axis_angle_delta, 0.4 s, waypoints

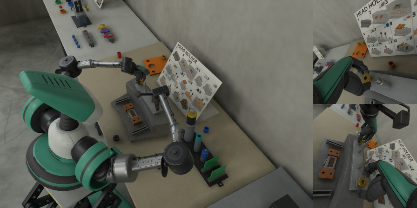R 528 -82 172, 0 0 -100, 71 71 0, 43, tips 15 18 124, 24 76 125, 6 76 125, -10 40 66, -21 39 59. L 602 112 166, 1 1 -100, -94 -34 -1, 23, tips 15 -28 124, 25 -64 126, 6 -66 125, -10 -43 56, -22 -42 51. Base. Camera -130 -701 1168, 49 46 -74, 68 -73 -1

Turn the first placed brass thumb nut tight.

right position: 0.0 0.0 -0.5; gripper: 1.3; thumb: 0.1 2.4 -0.4; index: -0.1 -1.4 -0.2; middle: 0.0 -1.4 -0.2; ring: 0.0 0.0 -0.2; little: 0.0 0.0 -0.2
left position: 0.0 -0.1 0.0; gripper: 0.8; thumb: 0.3 -2.8 -1.1; index: -0.4 1.6 -0.6; middle: 0.0 1.5 -0.6; ring: 0.0 0.1 0.1; little: 0.0 0.0 0.0
base: 0.0 0.0 0.0
